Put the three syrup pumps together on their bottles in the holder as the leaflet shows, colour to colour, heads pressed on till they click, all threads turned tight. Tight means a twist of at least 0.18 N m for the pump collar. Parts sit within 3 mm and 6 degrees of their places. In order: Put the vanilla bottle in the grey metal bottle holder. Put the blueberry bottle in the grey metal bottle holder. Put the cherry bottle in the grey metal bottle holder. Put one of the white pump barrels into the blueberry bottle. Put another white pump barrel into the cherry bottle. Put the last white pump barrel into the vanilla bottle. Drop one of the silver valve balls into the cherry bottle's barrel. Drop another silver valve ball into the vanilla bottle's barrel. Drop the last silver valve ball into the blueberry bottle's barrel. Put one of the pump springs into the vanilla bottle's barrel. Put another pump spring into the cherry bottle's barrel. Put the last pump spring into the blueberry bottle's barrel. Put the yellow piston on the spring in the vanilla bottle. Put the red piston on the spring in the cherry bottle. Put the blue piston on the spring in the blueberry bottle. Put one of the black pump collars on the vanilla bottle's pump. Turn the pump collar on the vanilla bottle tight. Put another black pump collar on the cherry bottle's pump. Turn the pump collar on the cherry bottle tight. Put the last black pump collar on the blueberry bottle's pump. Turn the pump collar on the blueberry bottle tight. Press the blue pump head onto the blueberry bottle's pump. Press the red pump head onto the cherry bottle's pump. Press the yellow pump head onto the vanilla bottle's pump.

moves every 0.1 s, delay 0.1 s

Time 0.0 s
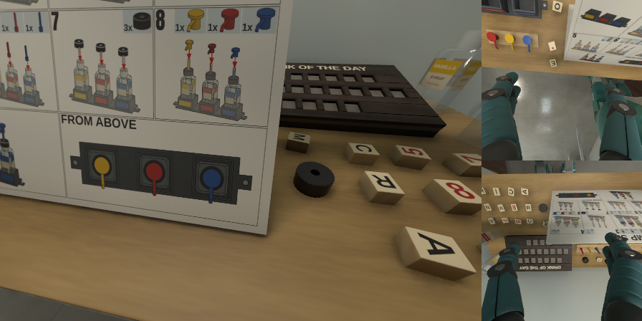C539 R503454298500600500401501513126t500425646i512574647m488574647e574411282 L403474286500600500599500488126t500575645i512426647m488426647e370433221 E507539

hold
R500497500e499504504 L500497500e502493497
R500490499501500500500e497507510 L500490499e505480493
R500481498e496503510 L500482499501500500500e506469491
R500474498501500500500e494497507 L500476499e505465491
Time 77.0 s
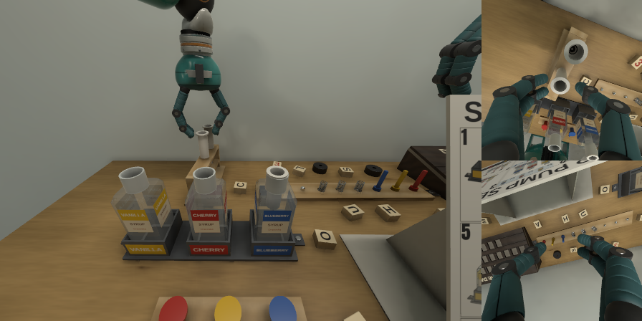C530 R589511310500600500403500523048t500467646i512532647m488532647e631454248 L480536342496600499596505526041t500530645i512471646m488472646e431466290 E500530

L500505500
hold
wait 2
Lt500496500i500504500m500504500
hold
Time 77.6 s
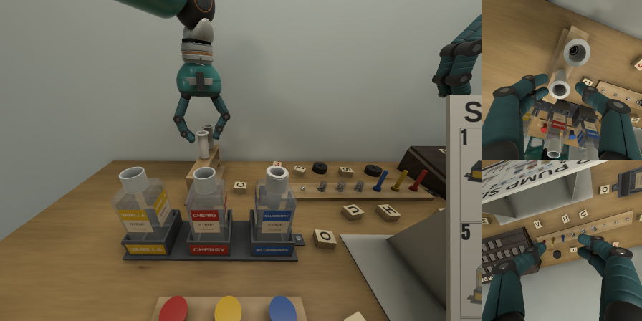C530 R589510310500600500403500523048t500467646i512532647m488532647e631454248 L480538342496600499596505526041t500530645i512471646m488472646e431468290 E500530

Lt500496500i500504500m500504500
L500500500t500496500i500504500m500504500
Lt500496500i500504500m500504500
Lt500496500i500504500m500504500
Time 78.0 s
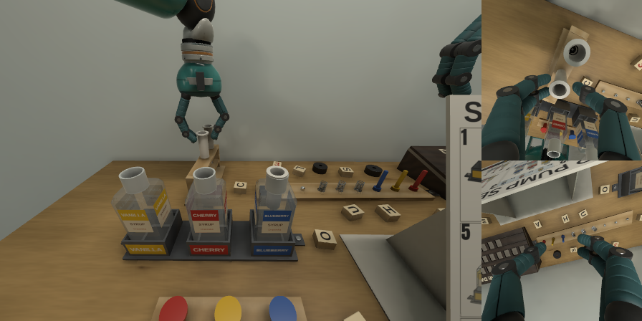C530 R589510310500600500403500523048t500467646i512532647m488532647e631454248 L480538342496600499596505526031t500525645i512476646m488476646e431468290 E500530

Lt500496500i500504500m500504500
Lt500496500i500504500m500504500
Lt500496500i500504500m500504500
Lt500496500i500504500m500504500
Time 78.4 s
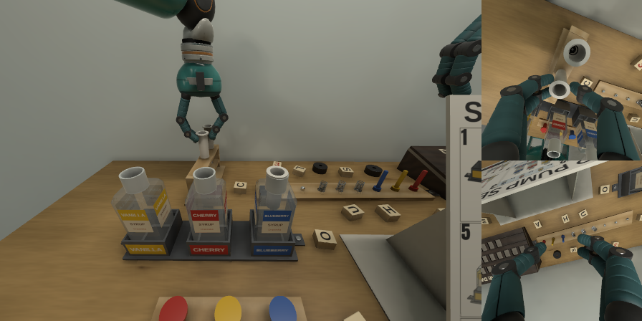C530 R589510310500600500403500523048t500467646i512532647m488532647e631454248 L480538342496600499596505526022t500520645i512481646m488481646e431468290 E500530

Lt500496500i500504500m500504500
Lt500496500i500504500m500504500
Lt500501500i500504500m500499500
Lt500496499i500503499m500503499
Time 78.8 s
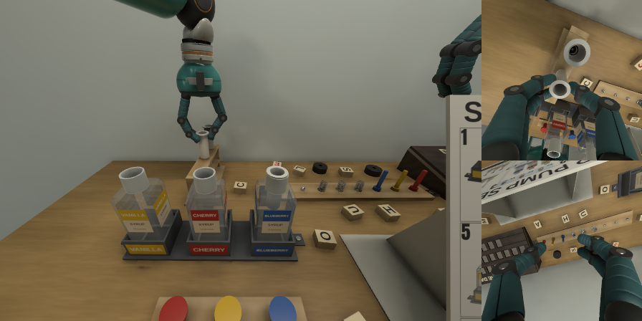C530 R589510310500600500403500523048t500467646i512532647m488532647e631454248 L480538342496600499596505526016t500517646i512484647m488483647e431468290 E500530

Lt500491497i500506498m500507498
Lt500488495i500506497m500508497
L500497500t500492497i500505498m500506498
L500491500t500492497i500507498m500507498
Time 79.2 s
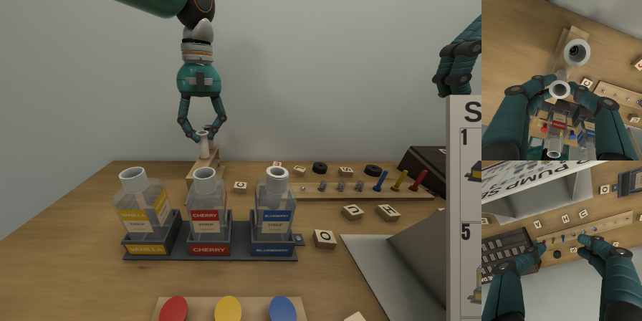C530 R589511310500600500403500523048t500467646i512532647m488532647e631454248 L480538342496600499596505526014t500515645i512485646m488484646e431468290 E500530

L500481500m500508498
L500471500t500492497
L500461499
L501454496t500491497i500508497m500508497
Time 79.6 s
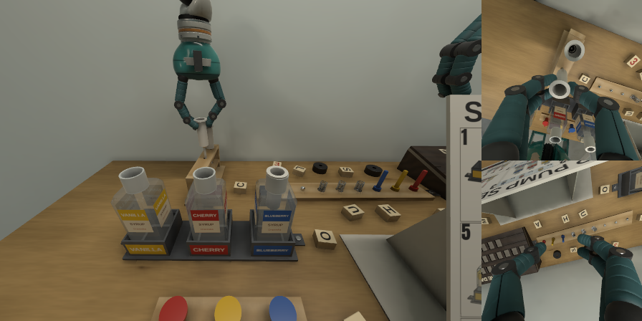C530 R589510310500600500403500523048t500467646i512532647m488532647e631454248 L480528342496600499596505526014t500515645i512485647m488484647e430464290 E500530

L504456485
L507465469e488475493
L509473459t500490496e485477492
L510477455t500489496i500508497m500509497
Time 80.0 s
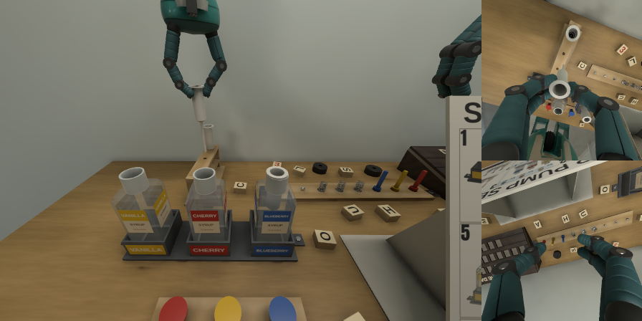C530 R589511310500600500403500523048t500467646i512532647m488532647e631454248 L482511333496600499596504526014t500516645i512485646m488485646e427454287 E500530

L510480453t500488495i500509496
L510478454499500501500m500510496
L511479454
L510481456
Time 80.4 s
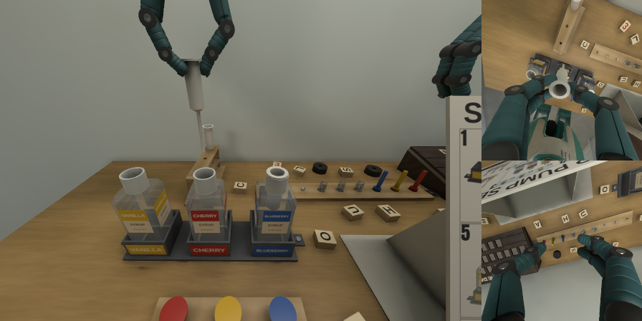C530 R589511310500600500403500523048t500467646i512532647m488532647e631454248 L487501312495600499596505526013t500515645i512485646m488485646e421445284 E500530

L508489464
L505502477
L503509489
L501507496
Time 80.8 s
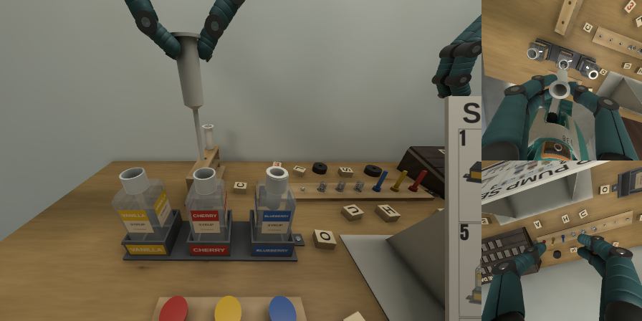C530 R589511310500600500403500523048t500467646i512532647m488532647e631454248 L490499299495600499596505526013t500515645i512485646m488485646e420441282 E500530

hold
hold
hold
hold
L500507501499500500500
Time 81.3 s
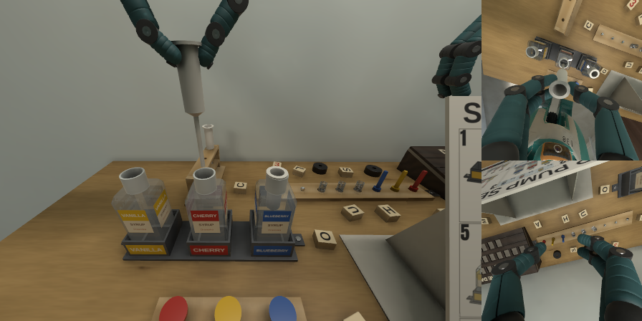C530 R589511310500600500403500523048t500467646i512532647m488532647e631454248 L490500298495600498596505526013t500515645i512485646m488485646e420442283 E500530

L500515502
L501523502499500500500
L501528501499500500500e501511504
L500531500
